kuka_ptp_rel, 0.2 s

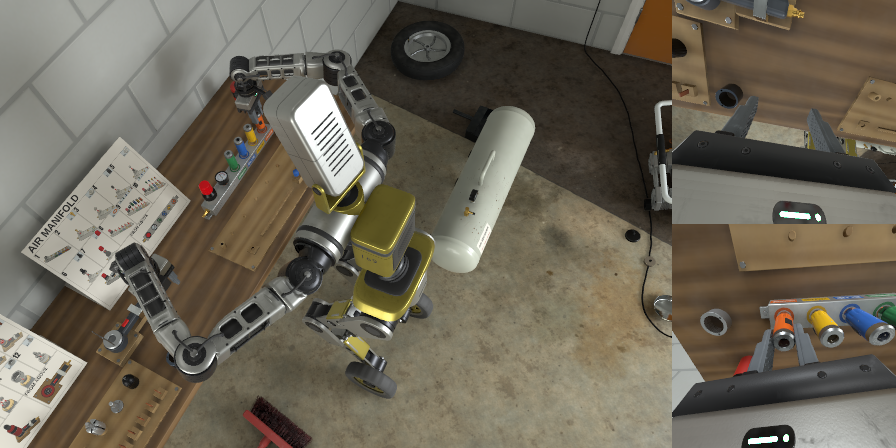R joints 93 44 -86 76 -89 96 23, 530 -281 905, 0 0 -100, -17 99 0, 28. L joints 122 73 -110 104 102 -99 30, 399 375 958, 0 0 -100, 0 -100 0, 70. Torso joints 315. Base. Camera -395 591 2234, 32 -40 -86, -88 -46 -12

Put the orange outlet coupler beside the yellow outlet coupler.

R: PTP_REL {A1 -0.12, A2 -0.24, A3 -0.44, A4 -0.25, A5 0.07, A6 -0.42, A7 24.90}
R: GRIP(0.0)
L: PTP_REL {A1 -0.32, A2 0.12, A3 -0.19, A4 0.16, A5 -0.23, A6 0.45, A7 -0.01}
SET_torso({t1 3.1})
